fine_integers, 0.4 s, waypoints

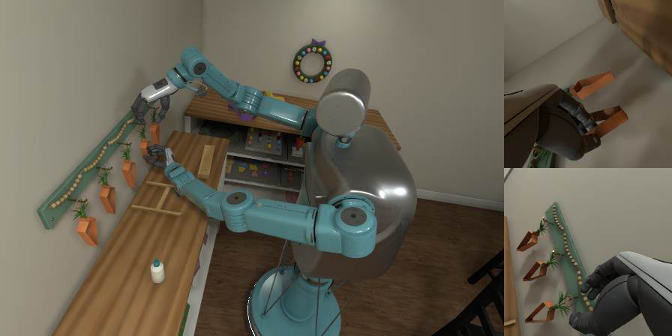R 672 -67 367, 24 0 -97, 77 61 19, 31, tips 15 24 124, 21 70 125, 4 70 125. L 738 -161 147, 98 -13 -15, 7 94 -33, 0, tips 14 -39 123, 21 -52 124, 3 -54 124. Base. Camera 361 673 825, -3 -79 -62, -99 -8 14
67179,-6685,36720,12995,26217,1595,3132,1524,2373,12416,2122,7001,12540,398,7010,12541,73791,-16058,14741,-1810,17255,-3452,0,1433,-3905,12289,2149,-5223,12442,287,-5409,12437,0,0,0

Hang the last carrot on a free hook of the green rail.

67222,-6712,36696,12996,26217,1598,3163,1551,2475,12418,2115,6944,12537,407,6940,12538,73779,-16079,14745,-1815,17261,-3451,697,1558,-3635,12292,2195,-5741,12438,243,-5891,12434,0,-24,4
